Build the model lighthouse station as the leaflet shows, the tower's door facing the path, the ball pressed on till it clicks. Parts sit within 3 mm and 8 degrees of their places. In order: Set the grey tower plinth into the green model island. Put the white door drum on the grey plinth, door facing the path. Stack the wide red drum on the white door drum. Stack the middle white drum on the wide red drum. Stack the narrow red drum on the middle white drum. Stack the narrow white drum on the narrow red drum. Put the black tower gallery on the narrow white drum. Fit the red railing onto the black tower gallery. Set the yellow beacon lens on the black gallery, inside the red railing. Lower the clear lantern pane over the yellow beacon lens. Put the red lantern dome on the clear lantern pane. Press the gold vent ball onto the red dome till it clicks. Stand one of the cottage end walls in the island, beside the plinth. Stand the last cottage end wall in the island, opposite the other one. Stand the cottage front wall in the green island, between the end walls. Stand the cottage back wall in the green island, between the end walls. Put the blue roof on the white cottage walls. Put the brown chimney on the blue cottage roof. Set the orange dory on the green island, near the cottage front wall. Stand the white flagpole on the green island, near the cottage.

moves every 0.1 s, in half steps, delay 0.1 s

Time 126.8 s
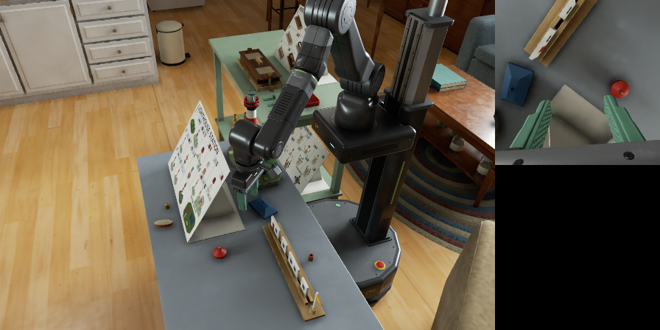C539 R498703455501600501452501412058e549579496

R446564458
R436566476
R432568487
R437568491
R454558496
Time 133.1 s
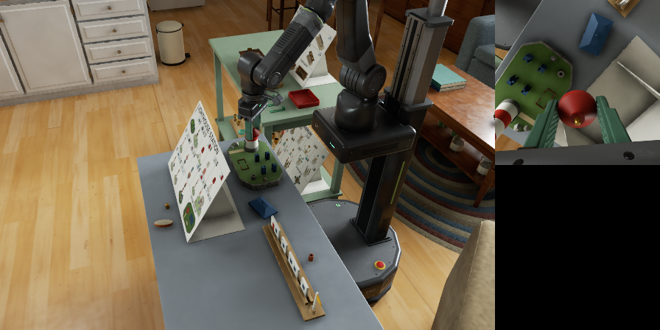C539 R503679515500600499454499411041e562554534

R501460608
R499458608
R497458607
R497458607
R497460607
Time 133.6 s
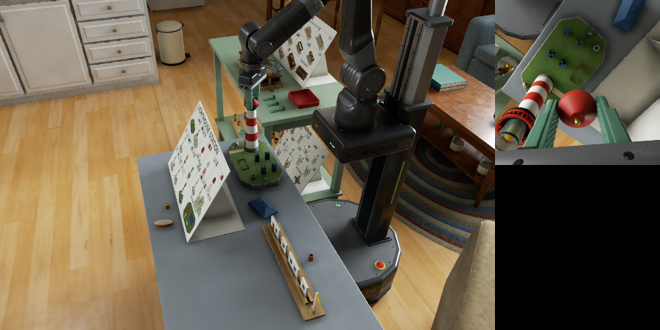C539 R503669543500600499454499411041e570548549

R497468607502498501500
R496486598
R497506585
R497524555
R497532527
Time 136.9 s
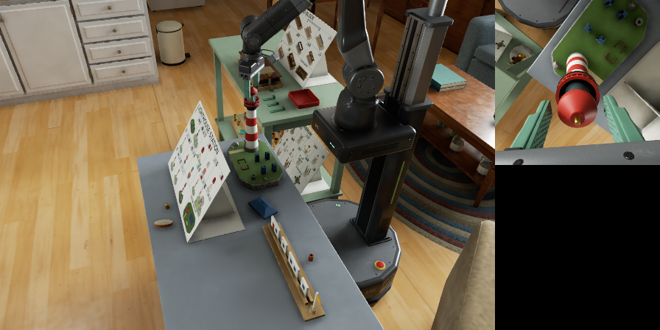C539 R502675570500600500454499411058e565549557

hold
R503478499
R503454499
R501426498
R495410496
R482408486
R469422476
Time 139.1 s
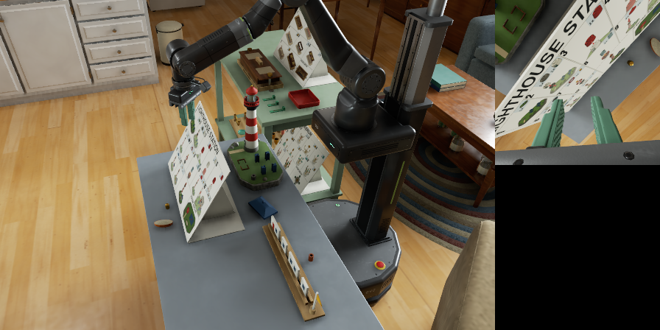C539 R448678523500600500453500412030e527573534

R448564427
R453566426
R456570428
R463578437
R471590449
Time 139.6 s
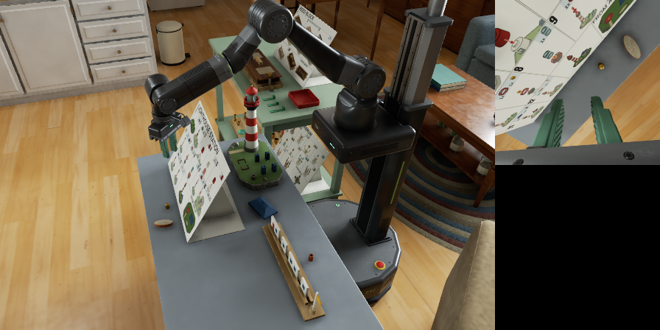C539 R434696504500600500453500412030e514594522

R479600463500502500500
R485604474
R490602483
R495596491
R499576497
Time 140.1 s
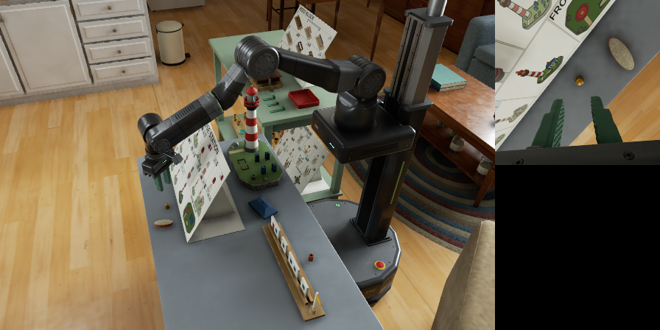C539 R428723494501600501452501412030e505617514

R500552500
R500524500
R502506501
R502498501
hold
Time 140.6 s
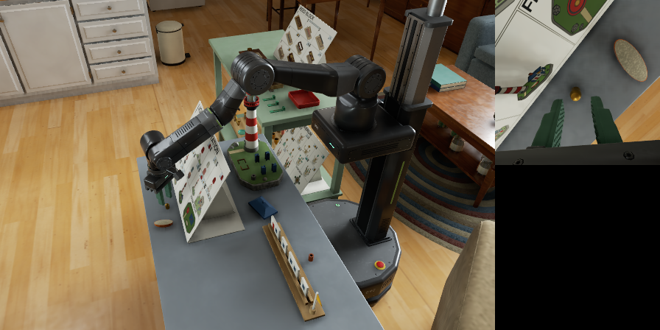C539 R427735493500600500452500412030e503626512

hold
hold
hold
R503498503
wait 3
R502516501499500502500
R504536502
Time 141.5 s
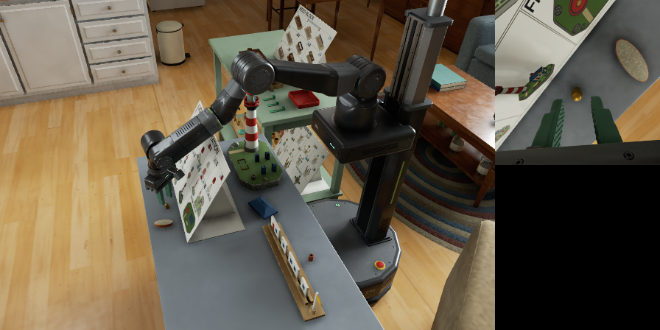C539 R427735493500600500452500412030e503625512

R504544502
R502536501
R502522501
hold
hold
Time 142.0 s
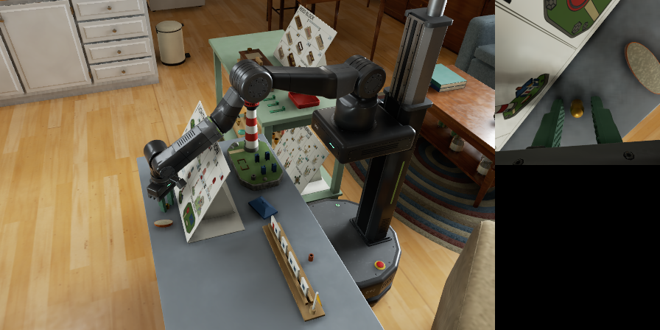C539 R428745493499600500452500412030e502632512

hold
R501498503500500500470
hold
hold
hold
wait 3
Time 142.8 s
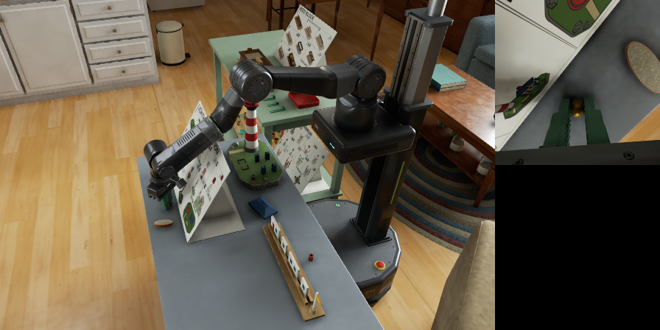C539 R428744494500600500452500412014e501632512

hold
R502478501
R502452501
R505420504
R507402509
R511390515
R515390521500498500500
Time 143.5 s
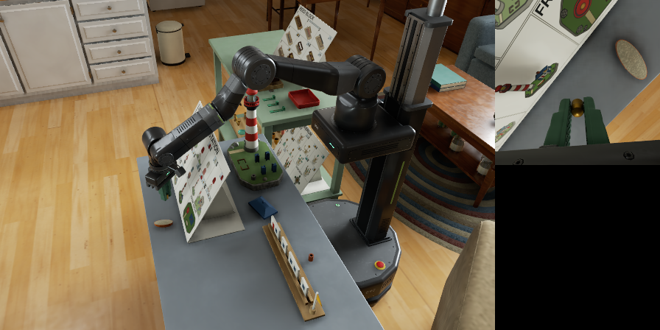C539 R428730494499600500452500412014e504620513

R522392531
R527396539
R532402548
R539408557
R545414564
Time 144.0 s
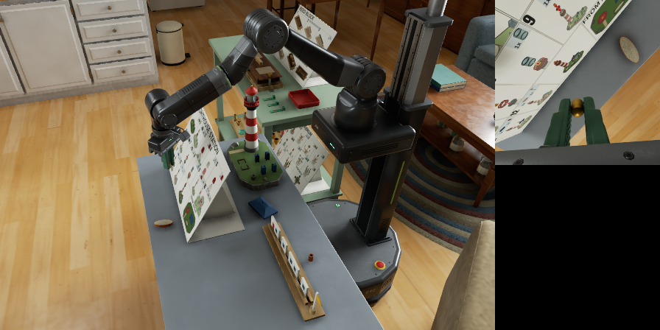C539 R434702503499600500453499412014e513596521

R550420566
R556428569
R562432569501498498500
R567436569
R571440568
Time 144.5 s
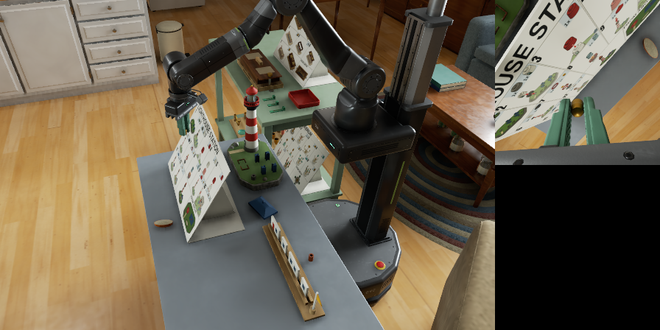C539 R448681521499600500453499412014e527574533

R576444566
R581448566
R583454567
R582458569
R584462569500498500500
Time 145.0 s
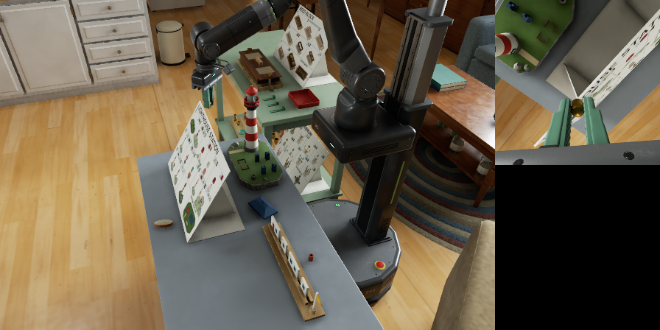C539 R468667539499600500454499411014e547558545

R583468571
R583476576
R583482578
R579492576
R571502568
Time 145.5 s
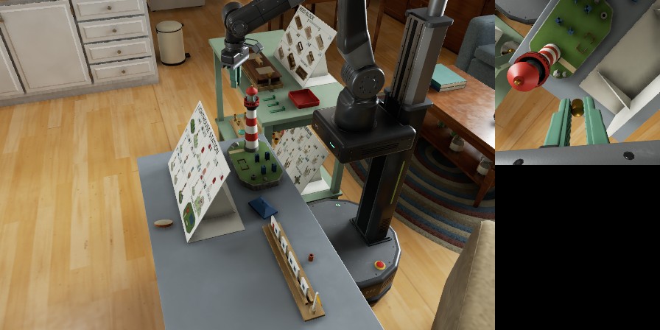C539 R490659558499600499454499411014e567549554

R551514549
R531522530
R512518514
hold
hold
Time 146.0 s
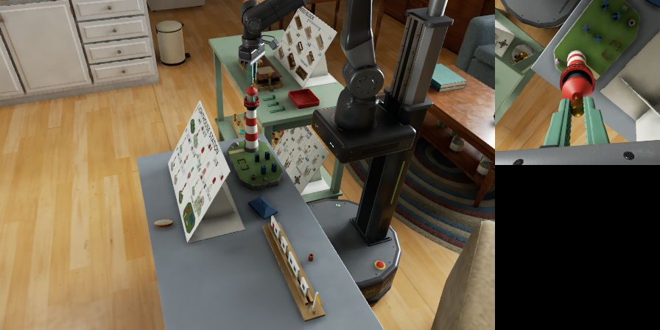C539 R502663570499600499454499411014e574547558

hold
hold
hold
R501500498
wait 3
R503510499
R503520499501500498500
R502520501
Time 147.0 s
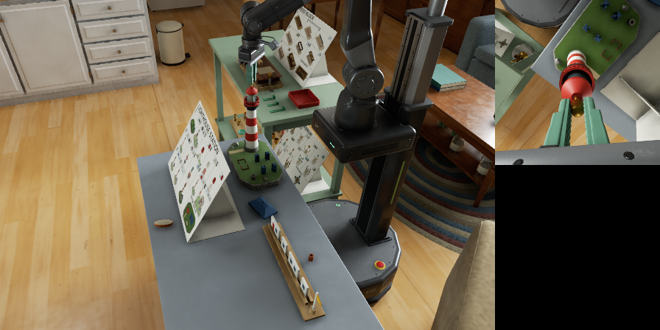C539 R502664570499600500454499411014e573547558

R500516500
R502516501
R502514501
R502516501
hold
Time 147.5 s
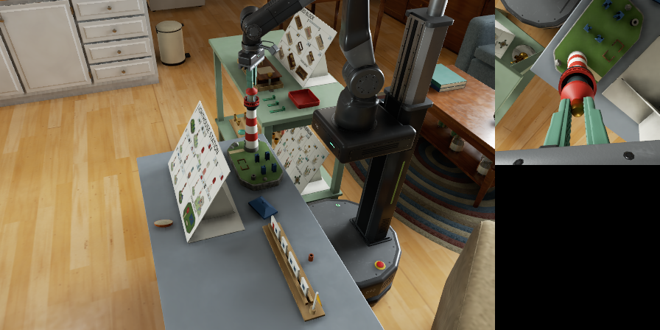C539 R502667570499600500454500411014e570548558

hold
R503506499
R503500499500500500516
R500498500
hold
hold
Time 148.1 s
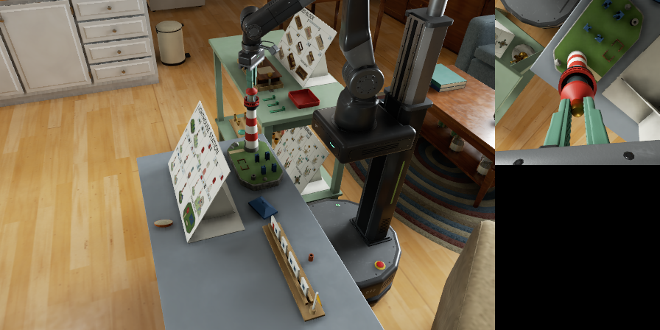C539 R502667570499600500455500411014e571548558

hold
hold
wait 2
R503478499
R503458497
R505448483
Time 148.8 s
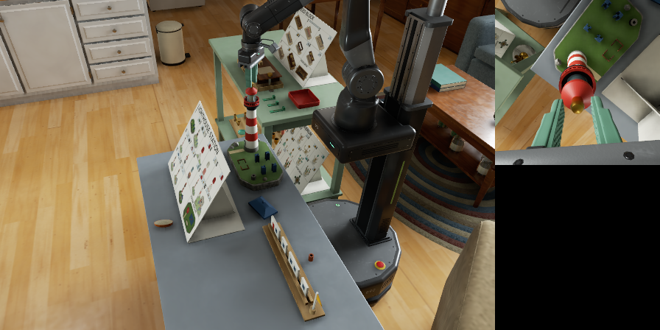C539 R502664570499600500454500411030e572547558

R509452463
R514464430497508497500
R520480404497516492500
R523496393495520491500
R524504389493520491500
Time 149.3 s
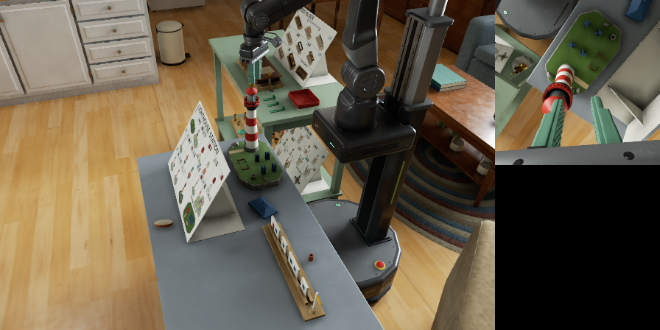C539 R505655553502600499448500415030e581546556

R524508389493520491500
R523508388493522491488
R523508386492522492500
R525508387492522492500
R524508389490522492500
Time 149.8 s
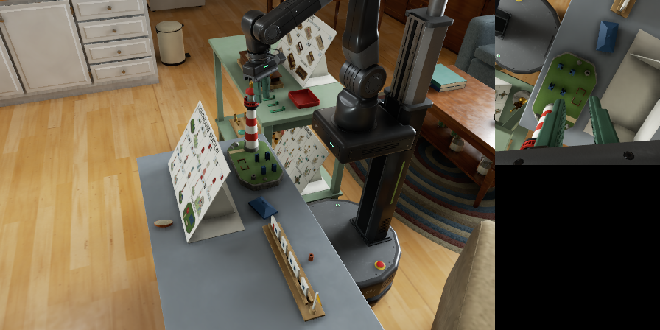C539 R511657523509599492432500426018e580546550

R523508388490522492500
R523508386490520494500
R523508386490520494500
R523508388490522494500
R523508388490522494500
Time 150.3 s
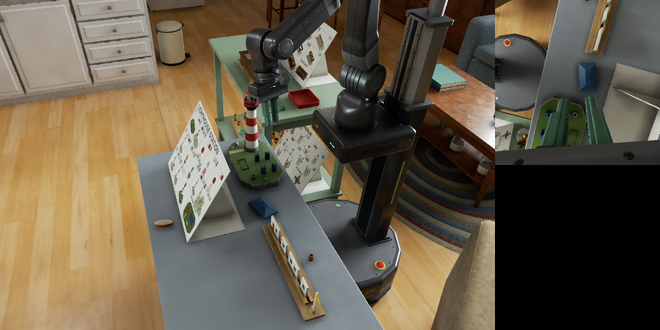C539 R517659493513598483420500441018e576548542

R523506388490522494500
R521506387489522495500
R521506387489522495500
R521508387489522495500
R521510392489520495500
